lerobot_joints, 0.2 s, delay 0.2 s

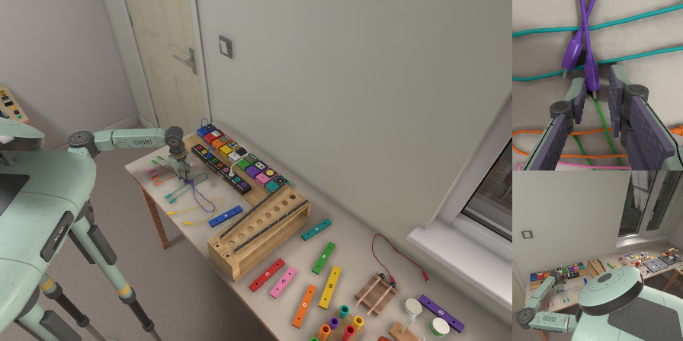R joints -24 90 90 108 90 90 56, 647 -237 22, 0 0 -100, -65 76 0, 22. Torso joints 568. Base. Camera -392 -653 1108, 71 5 -70, 7 -100 -1
{"j1.pos": -24.4, "j2.pos": 90.3, "j3.pos": 90.0, "j4.pos": 107.5, "j5.pos": 89.8, "j6.pos": 89.9, "j7.pos": 56.4, "grip.pos": 18, "t1.pos": 568.3, "forward.pos": 0.0, "left.pos": 0.0, "turn_left.pos": 0.0}

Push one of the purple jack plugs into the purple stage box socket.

{"j1.pos": -23.7, "j2.pos": 90.4, "j3.pos": 90.1, "j4.pos": 109.9, "j5.pos": 89.7, "j6.pos": 89.9, "j7.pos": 53.3, "grip.pos": 18, "t1.pos": 568.3, "forward.pos": -0.1, "left.pos": -0.2, "turn_left.pos": 0.0}
